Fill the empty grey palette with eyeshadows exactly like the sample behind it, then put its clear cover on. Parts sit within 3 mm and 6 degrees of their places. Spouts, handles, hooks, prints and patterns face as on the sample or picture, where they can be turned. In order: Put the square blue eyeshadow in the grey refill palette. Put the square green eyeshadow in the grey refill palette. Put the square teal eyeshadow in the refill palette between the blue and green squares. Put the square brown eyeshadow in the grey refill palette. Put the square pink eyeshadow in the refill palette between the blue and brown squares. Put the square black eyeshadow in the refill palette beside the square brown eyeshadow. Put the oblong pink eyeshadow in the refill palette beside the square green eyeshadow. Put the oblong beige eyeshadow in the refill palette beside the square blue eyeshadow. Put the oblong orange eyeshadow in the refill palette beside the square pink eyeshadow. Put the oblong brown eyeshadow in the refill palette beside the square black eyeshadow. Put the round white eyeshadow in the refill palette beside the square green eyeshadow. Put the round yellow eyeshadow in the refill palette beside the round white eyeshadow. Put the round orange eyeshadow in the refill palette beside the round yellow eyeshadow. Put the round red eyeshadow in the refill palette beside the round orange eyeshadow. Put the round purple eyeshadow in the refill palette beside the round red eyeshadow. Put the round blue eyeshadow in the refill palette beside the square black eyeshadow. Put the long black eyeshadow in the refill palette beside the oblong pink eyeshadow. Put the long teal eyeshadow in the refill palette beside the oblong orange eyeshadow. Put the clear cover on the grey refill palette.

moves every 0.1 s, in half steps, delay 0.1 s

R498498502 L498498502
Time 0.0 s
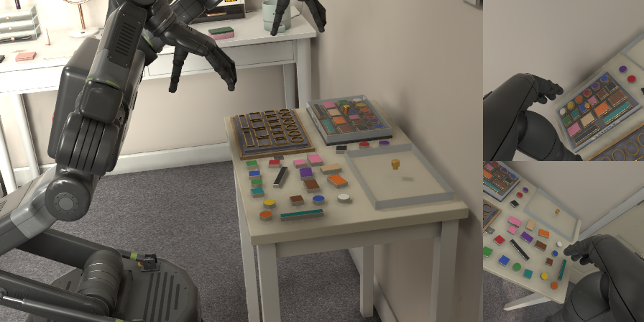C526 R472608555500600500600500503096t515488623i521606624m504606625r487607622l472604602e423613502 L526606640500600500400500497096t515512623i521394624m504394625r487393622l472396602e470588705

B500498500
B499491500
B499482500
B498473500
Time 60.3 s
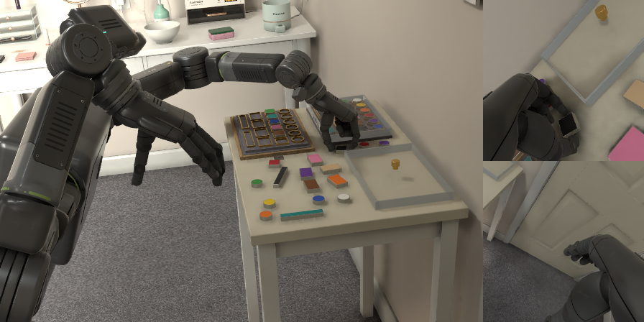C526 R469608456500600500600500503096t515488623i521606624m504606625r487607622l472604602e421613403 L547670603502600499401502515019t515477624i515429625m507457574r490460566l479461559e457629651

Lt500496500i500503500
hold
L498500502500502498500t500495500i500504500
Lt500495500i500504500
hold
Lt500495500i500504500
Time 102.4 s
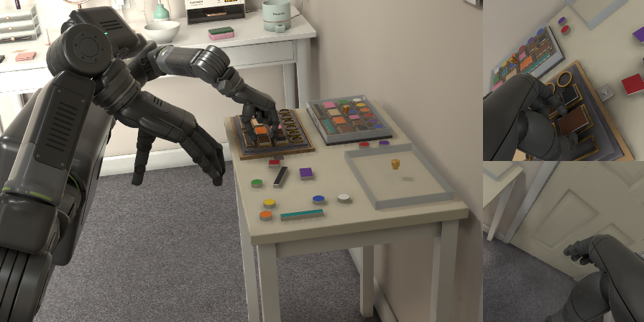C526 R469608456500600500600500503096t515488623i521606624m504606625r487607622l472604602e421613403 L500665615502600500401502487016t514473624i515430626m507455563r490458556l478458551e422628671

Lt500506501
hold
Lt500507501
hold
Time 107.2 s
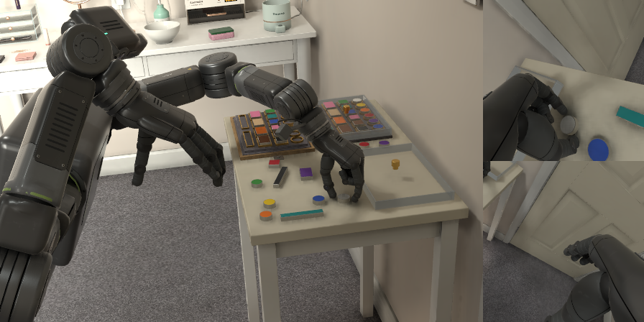C526 R469608456500600500600500503096t515488623i521606624m504606625r487607622l472604602e421613403 L541670543502600499412502548019t514477624i515429626m506457574r490460566l478461559e476625622

Lt501500500
hold
Lt501495500i500506500
hold
Li500507500
Lt500495500i500507500
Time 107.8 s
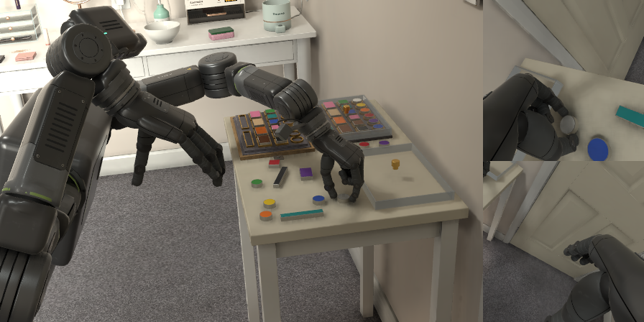C526 R469608456500600500600500503096t515488623i521606624m504606625r487607622l472604602e421613403 L541670543502600499412502548014t515474624i515434626m506456574r490460566l478461559e476625622

Li501507500
Lt501497499i501504498
Lt501492498i501508497m500500498r500500498l501500498
Lt501490498i501508497m500500497r500500497
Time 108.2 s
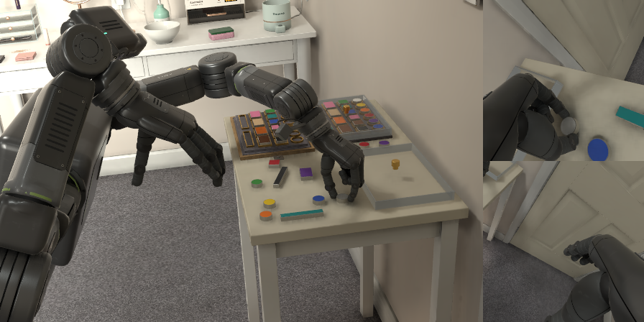C526 R469608456500600500600500503096t515488623i521606624m504606625r487607622l472604602e421613403 L541670543502600499412502548013t515474625i515437626m506456574r490460566l478461559e476625622

L497490508t501490498i501508498l501499497
L496476520m500500497r500500497
L490468547t501490498m500500497r500500497l501500498e482484536
L481472580500502498500m500500497l500500498e468488563
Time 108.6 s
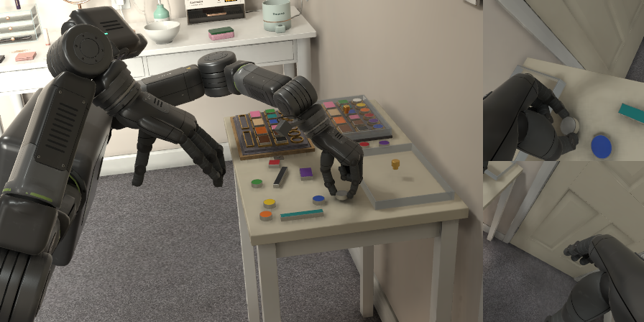C526 R469608456500600500600500503096t515488623i521606624m504606625r487607622l472604602e421613403 L540668545501600499412502548012t515474624i515437626m506456570r490460562l479460556e475625623

L475484608m500500497r500500497l500500498e454498585
L472496618500502500500e447510588
L474496620500502502500t501491498m500500497r500499497l500499498e439510588
L472494618500504502500e439510577
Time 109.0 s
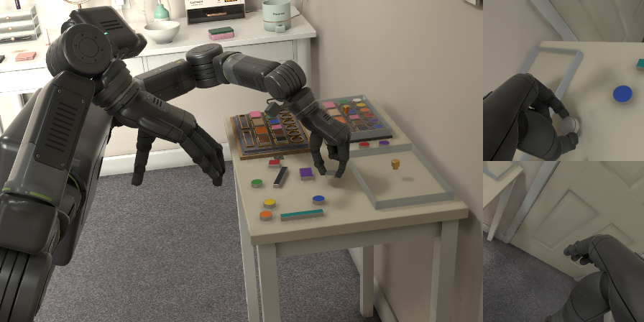C526 R469608456500600500600500504096t515488623i521606624m504606625r487607622l472604602e421613403 L536665565502600499413503549012t515473624i515437626m506456567r490460559l479460554e467624638

L472484618m500500497r500499498l500499498e435508573
L472476618e434508567
L474474618500502500500e435506559
L474474618m500499499r500499499l500499499e433504553
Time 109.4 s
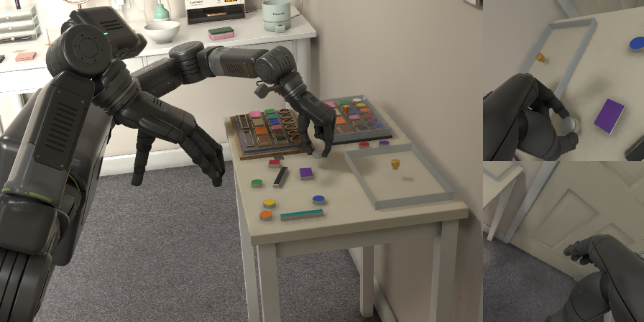C526 R469608456500600500600500503096t515488623i521606624m504606625r487607622l472604602e421613403 L531663587502600499413502550012t515473624i515437626m506456564r490459557l478459552e455625653

L474480618500502500500e434506547
L472488618502502500500e437510541
L472496618e437512537
L474498618500502500500e442512531
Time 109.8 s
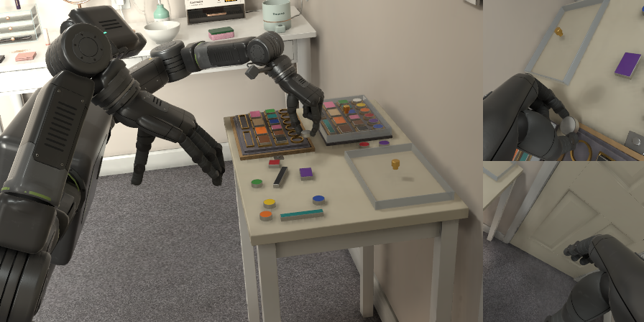C526 R469608456500600500600500503096t515488623i521606624m504606625r487607622l472604602e421613403 L526660610502600499414502551012t515473624i515437626m506455563r490458556l478458551e441627663

L474498618500502502500e442510527
L472500618500504502500
L472498618
L472498620
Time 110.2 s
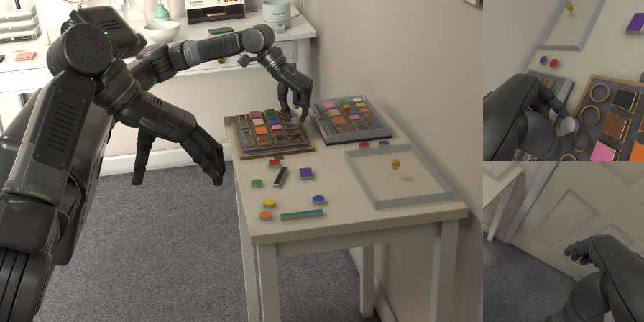C526 R469608456500600500600500503096t515488623i521606624m504606625r487607622l472604602e421613403 L521660632502600499415502553012t515473624i515437626m506455563r490458556l478458551e430629668

L474498618500502500500
L475500614
L479506596502502500500
L484512569
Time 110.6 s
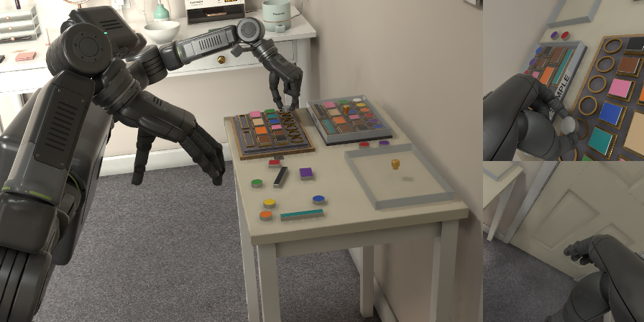C526 R469608457500600500600500503096t515488623i521606624m504606625r487607622l472604602e421613403 L517660654502600498416502554012t515473624i515437626m506455563r490458556l478458551e423631671

L490514537
L494508515
hold
hold
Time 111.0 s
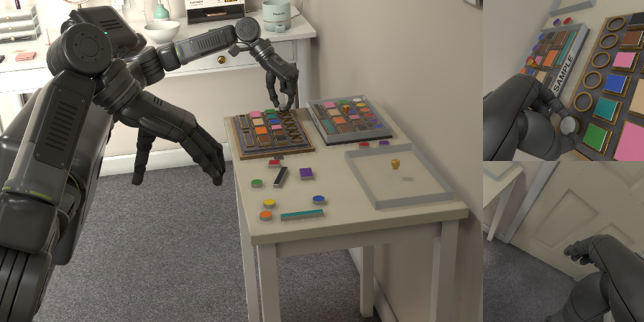C526 R469608457500600500600500503096t515488623i521606624m504606625r487607622l472604602e421613403 L515663662501600499416502554012t515473624i515437626m506455563r490458556l478458551e421632671

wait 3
L498498496
hold
L498498496
hold
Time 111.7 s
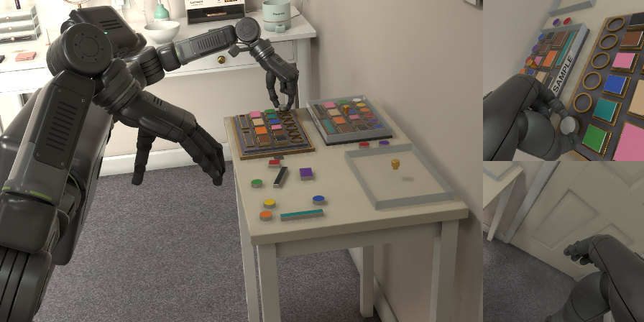C526 R469608457500600500600500503096t515488623i521606624m504606625r487607622l472604602e421613403 L515663661501600499416502554012t515473624i515437626m506455563r490458556l478458551e421632671

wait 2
L502500498
L502502498498500498500
L502506498
L500506500
L498504500
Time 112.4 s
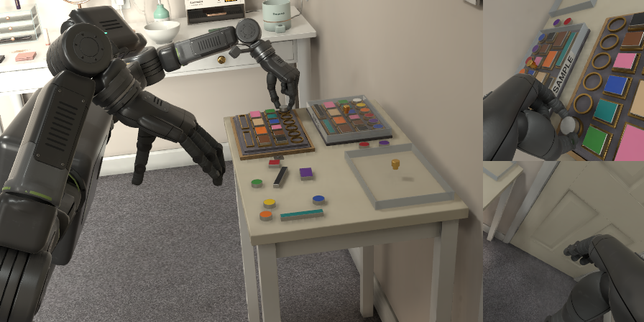C526 R469608457500600500600500503096t515488623i521606624m504606625r487607622l472604602e421613403 L516664661502600498416503554012t515473624i515437626m506455563r490458556l478458551e421632671

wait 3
Lt501495499i501504499
Lt500501500i500501500
Li500499500
Lt500502500i500499500
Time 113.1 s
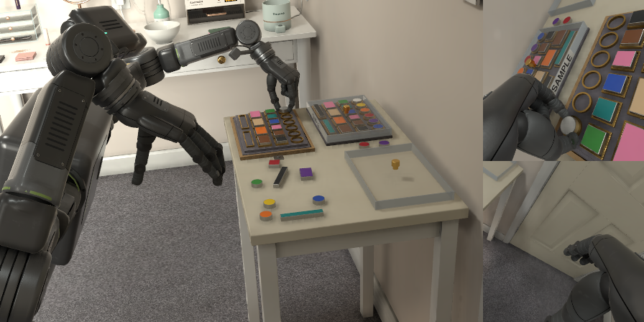C526 R469608457500600500600500503096t515488623i521606624m504606625r487607622l472604602e421613403 L516664661502600498416503554014t515474625i515436626m506455563r490458556l478458551e420632671

Lt500502500i500498500
Lt500503500i500497500
Li500495500m500500501r500500501l500500501
Lt500500499m500502504r500500503l501502503
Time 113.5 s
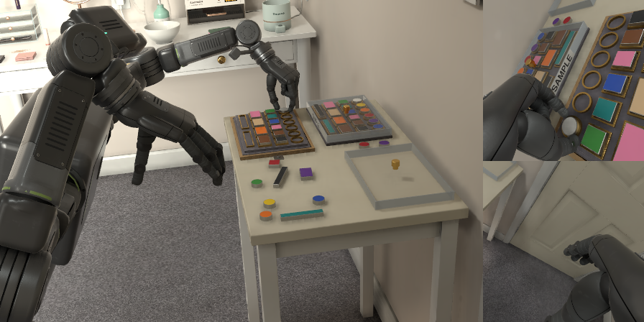C526 R469608457500600500600500503096t515488623i521606624m504606625r487607622l472604602e421613403 L516664661502600498416503554018t515477625i515434626m506455563r490458556l478458551e420632671

Lt500499500m500502507r500501504l500501503
Lm500501507r500501502l501503503
Lm500500506r500501505l501502503
Lm500499503l501502503
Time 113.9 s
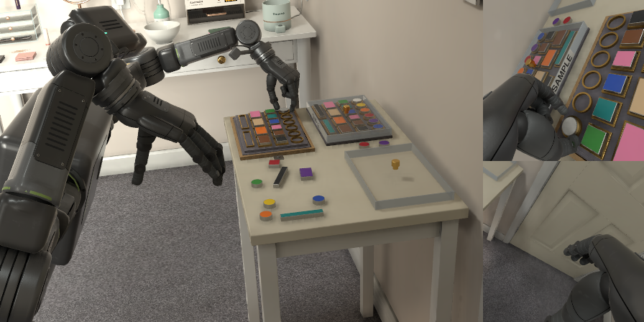C526 R469608457500600500600500503096t515488623i521606624m504606625r487607622l472604602e421613403 L516664661502600498416503554018t515477624i515430626m506457570r490459560l478461555e420632671

Lm500500502r500500504l500500502
Lm500500502l500500502
Lr500500502
Ll500500502
L498490498
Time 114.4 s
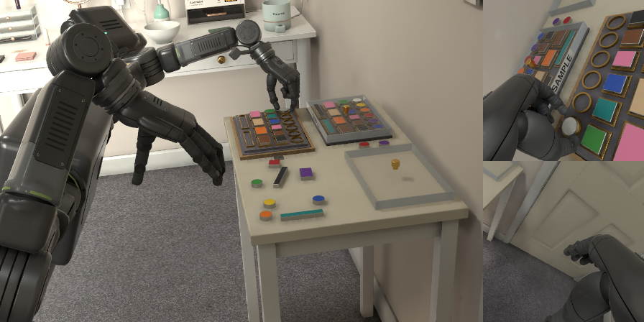C526 R469608457500600500600500503096t515488623i521606624m504606625r487607622l472604602e421613403 L516664661502600498416503554018t515476625i515430626m507457574r490459565l479462558e420632671

L498482496r500500501
L498472484
L494470465e502488500
L490476432e496488502
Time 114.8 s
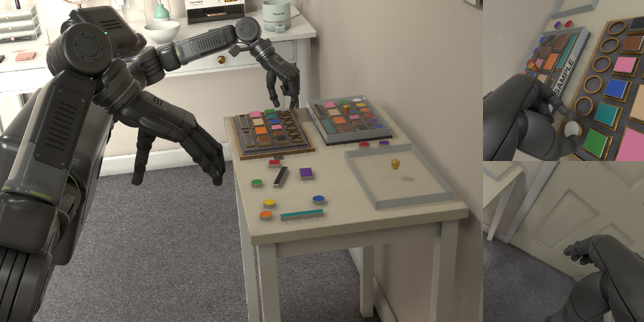C526 R469608457500600500600500503096t515488623i521606624m504606625r487607622l472604602e421613403 L516661659502600498416503554018t515476625i515430626m507457574r490459566l478461559e421632671

L487486406
L485494387500498500500
L486496382
L484498379500498500500
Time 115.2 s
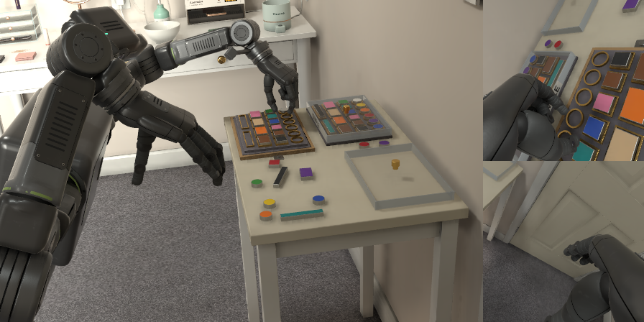C526 R469608457500600500600500503096t515488623i521606624m504606625r487607622l472604602e421613403 L513659642502600499416503553018t515476625i515430626m507457574r490459566l478461559e420630672

L484500379500498500500
L484498381
L484498379500498500500e540486487
L484498379500498502500
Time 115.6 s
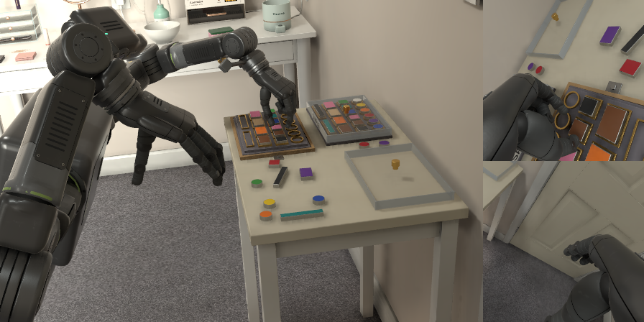C526 R469608456500600500600500503096t515488623i521606624m504606625r487607622l472604602e421613403 L511659618502600499415502552018t515476625i515430626m507457574r490459566l478461559e423630671

L484498381
L484498381498496500500
L484498379
L486498382e573478458
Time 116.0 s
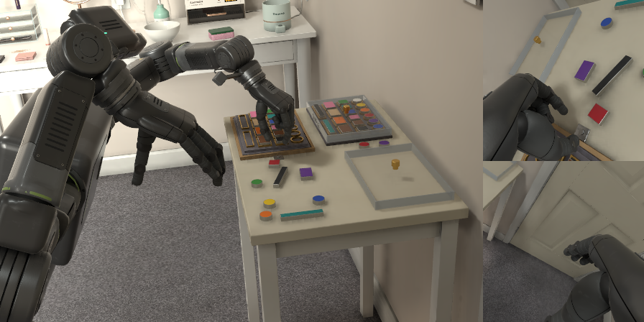C526 R469608456500600500600500503096t515488623i521606624m504606625r487607622l472604602e421613403 L508659595502600499414502551018t515476625i515430626m507457574r490459566l478461559e433627667

L484498381500498500500e578474451
L484498381e579474445
L484500381500498500500e582478435
L486498382500498500500e581476427
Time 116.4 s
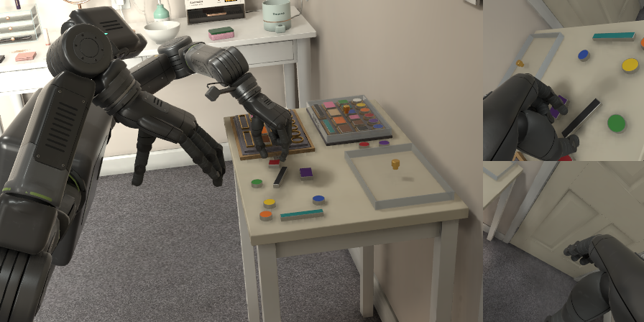C526 R469608456500600500600500503096t515488623i521606624m504606625r487607622l472604602e421613403 L505659572502600499413502550018t515476625i515430626m507457574r490459566l478461559e448623658

L485500384
L485502386498496500500
L484508395
L489520426
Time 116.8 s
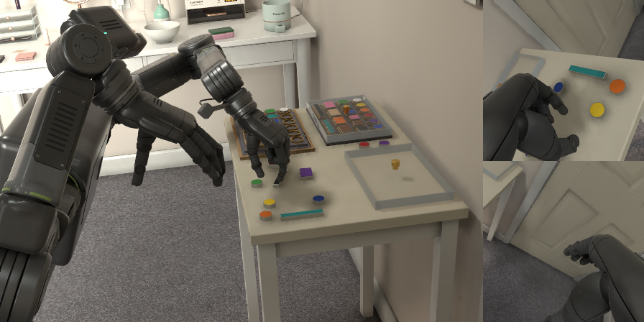C526 R469608456500600500600500503096t515488623i521606624m504606625r487607622l472604602e421613403 L503660550502600499412502548018t515476625i515430626m507457574r490459566l478461559e463619642

L493528459500500500500
L497524488
hold
L498498502
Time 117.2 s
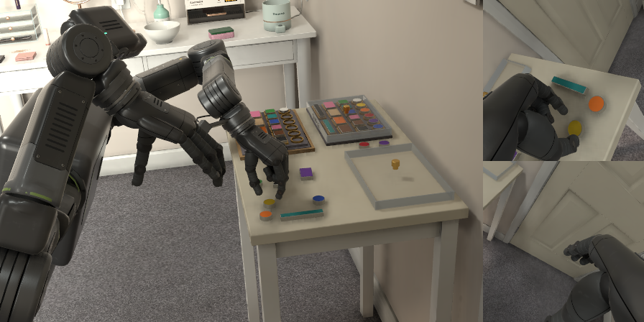C526 R469608456500600500600500503096t515488623i521606624m504606625r487607622l472604602e421613403 L502665542502600499412502548018t515476625i515430626m507457574r490459566l478461559e470620633

hold
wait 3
L500498504
hold
L498500504
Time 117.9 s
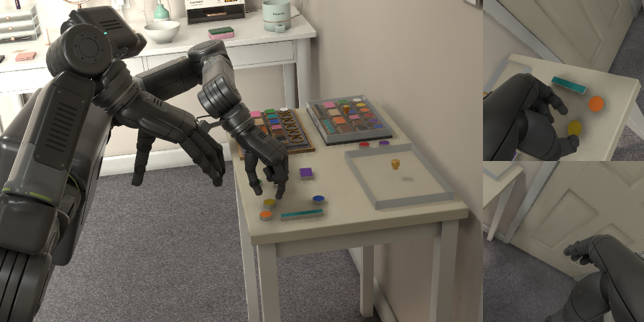C526 R469608456500600500600500503096t515488623i521606624m504606625r487607622l472604602e421613403 L502665542502600499412502548018t515476625i515430626m507457574r490459566l478461559e470620633

hold
hold
hold
L498508502e500500500
L498520502e500504504
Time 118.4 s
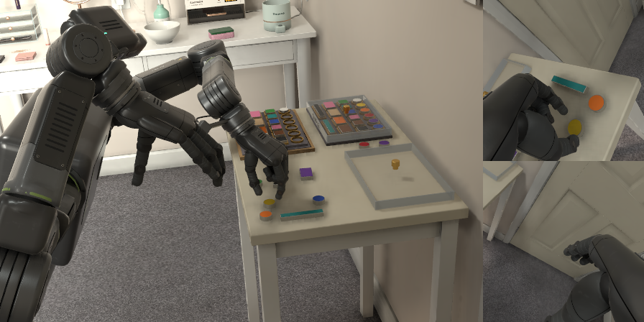C526 R469608456500600500600500503096t515488623i521606624m504606625r487607622l472604602e421613403 L501665542502600499412502548018t515476625i515430626m507457574r490459566l478461559e469620634

L498526502
L500524502
L498514502
hold
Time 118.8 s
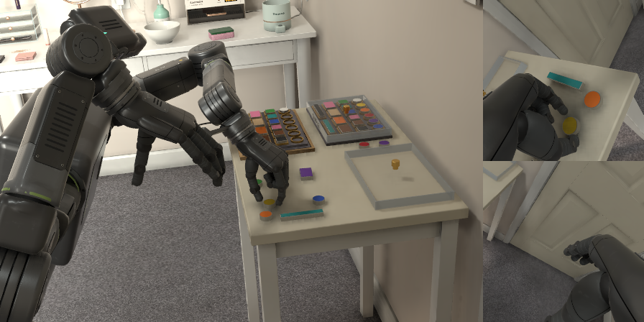C526 R469608456500600500600500503096t515488623i521606624m504606625r487607622l472604602e421613403 L502669542502600499412502548018t515476625i515430626m507457574r490459566l478461559e470622634

hold
hold
Lt500495500i499507500
hold
Lt500494500i500507500
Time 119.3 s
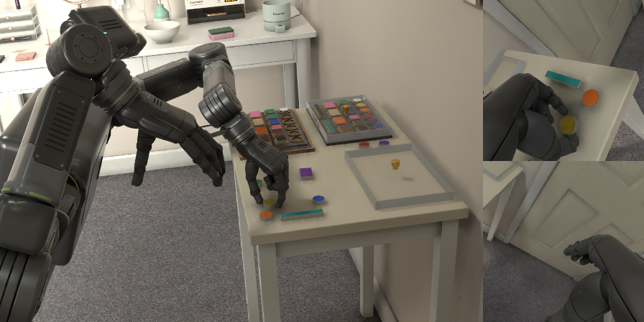C526 R469608456500600500600500503096t515488623i521606624m504606625r487607622l472604602e421613403 L501670542502600499412502548017t515476625i515431626m507457574r490459566l478461559e470622634

Lt500499499
Lt501495499i501507498m500500499r500500499
Lt501490497i502511496m500500497r500500497l501499498
L499490508l501499497
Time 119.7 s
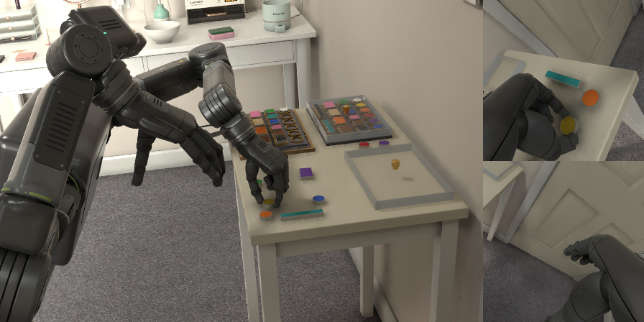C526 R469608456500600500600500503096t515488623i521606624m504606625r487607622l472604602e421613403 L501670542502600499412502548012t515474624i515436626m507457574r490459566l478461559e470622634

L502474520i501509498m500500497r500500497
L506468549t501490498m500500497r500500497l501500498
L509474582m500500497l500500498
L511488608500502500500m500500497r500500497l500500498
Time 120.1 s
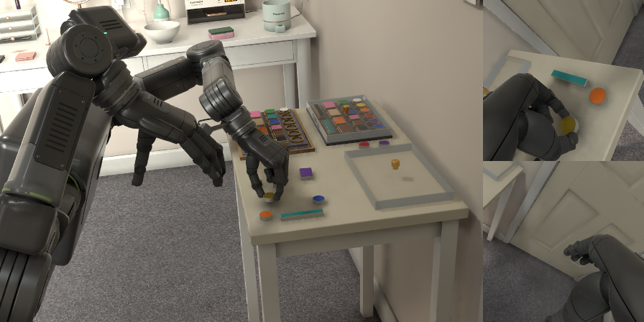C526 R469608456500600500600500503096t515488623i521606624m504606625r487607622l472604602e421613403 L502667546502600499412502548011t515473624i515437626m507457570r490459562l479461556e467621637

L514494618e423516590
L516496623500504500500m500500497r499500497l500499498e416514585
L516492623e415514575
L514484620500504500500m500500497r500499498l500499498e418512561
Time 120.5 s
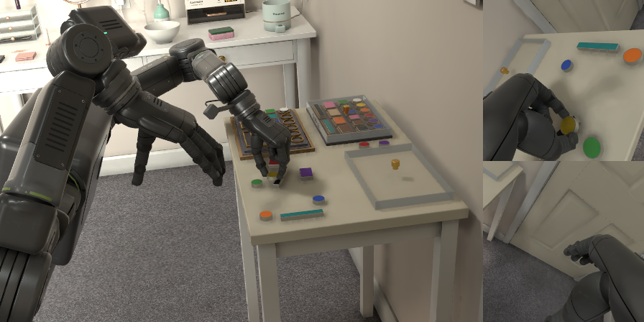C526 R469608456500600500600500504096t515488623i521606624m504606625r487607622l472604602e421613403 L505665567502600499413502549011t515473624i515437626m507456567r490459559l479460554e453624654

L514476618
L516472619
L514478618500502500500m500499498r500499499l500499499
L516484621
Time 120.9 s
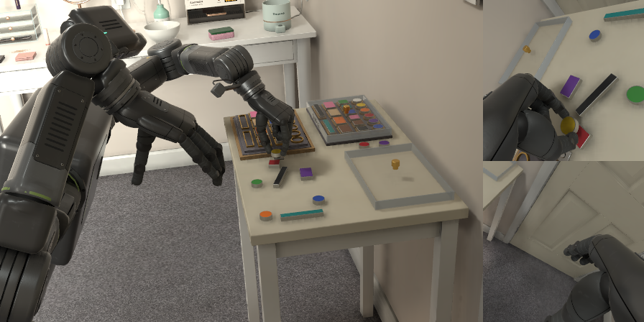C526 R469608456500600500600500503096t515488623i521606624m504606625r487607622l472604602e421613403 L508662590502600499414502551011t515473624i515437626m507456564r490459557l478459552e438626664

L516490621500504500500
L516496621r499499499
L514498620502504500500
L514498620e464502512
